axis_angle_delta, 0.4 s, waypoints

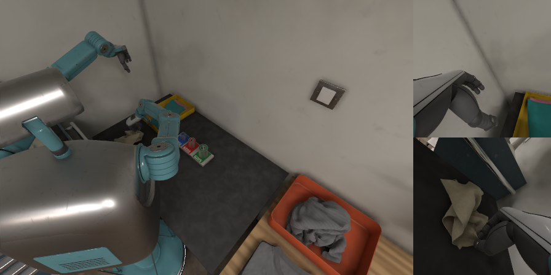R 590 -20 14, 16 1 -99, -5 100 0, 0, tips 15 36 124, 17 52 122, 7 43 65. L 689 -69 393, 16 -23 -96, -99 -5 -15, 67, tips 15 -6 124, 22 -88 125, 4 -88 125. Base. Camera -279 -326 903, 64 -10 -76, -15 -99 1

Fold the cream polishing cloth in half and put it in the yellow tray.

right position: -0.1 0.3 -0.3; rotation: 0.83 0.56 0.03 0.3; thumb: 0.2 0.8 -0.2; index: 0.1 -0.4 0.0; middle: 0.0 0.1 -0.2
left position: 0.1 0.0 0.0; thumb: 0.0 0.0 0.0; index: 0.0 0.0 0.0; middle: 0.0 0.0 0.0
base: 0.0 0.0 0.0
